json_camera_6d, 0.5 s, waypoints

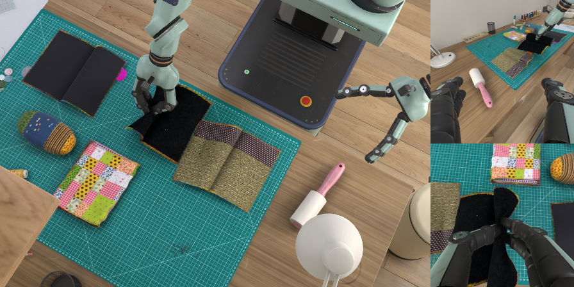R -176 -102 1403, -22 62 75, -88 -46 12, 0, tips 0 -12 174, 15 4 177, -15 5 175. L 361 -47 1281, -79 46 40, -36 -88 29, 152, tips 0 92 176, 15 -90 178, -15 -90 178. Camera 1377, 4 -32 -95
{"right": {"position": [-0.176, -0.102, 1.403], "rotation": [-0.425, 0.635, -0.645, -0.878, -0.464, 0.121], "gripper": 0.000, "thumb": [0.000, -0.012, 0.174], "index": [0.015, 0.004, 0.177], "middle": [-0.015, 0.005, 0.175]}, "left": {"position": [0.361, -0.047, 1.281], "rotation": [-0.489, -0.085, -0.868, -0.363, -0.885, 0.291], "gripper": 0.152, "thumb": [0.000, 0.092, 0.176], "index": [0.015, -0.090, 0.178], "middle": [-0.015, -0.090, 0.178]}}

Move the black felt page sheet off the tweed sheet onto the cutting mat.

{"right": {"position": [-0.198, -0.105, 1.426], "rotation": [-0.424, 0.634, -0.647, -0.878, -0.462, 0.123], "gripper": 0.042, "thumb": [0.000, -0.043, 0.177], "index": [0.015, 0.038, 0.179], "middle": [-0.015, 0.043, 0.179]}, "left": {"position": [0.360, -0.047, 1.281], "rotation": [-0.489, -0.085, -0.868, -0.363, -0.885, 0.291], "gripper": 0.152, "thumb": [0.000, 0.092, 0.177], "index": [0.015, -0.089, 0.179], "middle": [-0.015, -0.090, 0.178]}}
